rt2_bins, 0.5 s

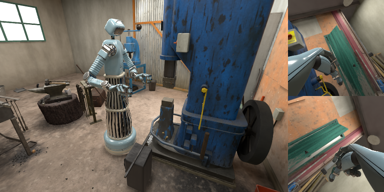R 288 -645 1090, 42 -57 -71, 70 -29 65, 48, tips 16 57 128, 26 121 127, 6 121 128, -9 63 72, -21 61 63. L 400 -275 1080, 39 -54 -74, -66 39 -64, 47, tips 16 -57 127, 25 -121 127, 6 -121 127, -11 -122 122, -27 -125 106. Camera 502 -1490 1481, -9 91 -40, 99 10 0

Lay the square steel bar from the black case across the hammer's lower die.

0 125 125 121 144 123 132 142 128 128 128 128 128 128 128 128 128 128 128 128 128 128 128 128 126 128 128 126 129 143 128 128 128 128 128 128 128 128 128 128 128 128 128 128 128
